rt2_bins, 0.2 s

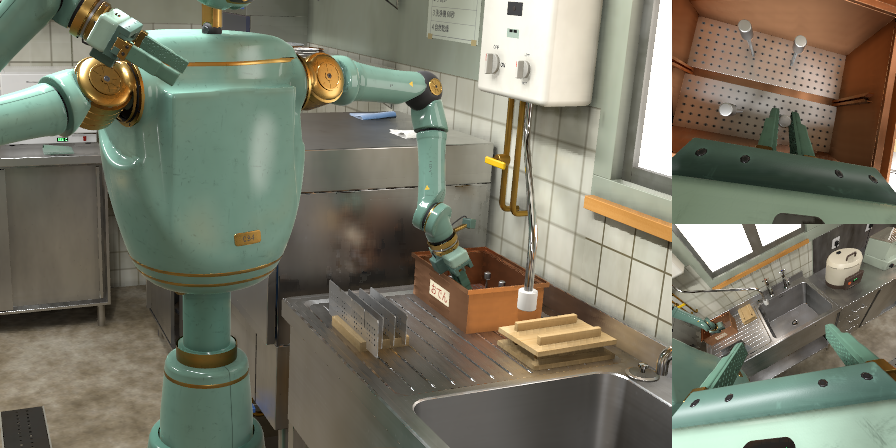R 313 -254 1518, 51 70 -51, 79 -61 -4, 110. L 166 608 963, 16 46 -87, 94 -33 0, 15. Base. Camera 1472 -931 1656, -73 63 -26, 64 76 4

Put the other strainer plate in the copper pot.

0 128 128 128 128 128 128 0 128 128 128 128 128 128 254 128 128 128
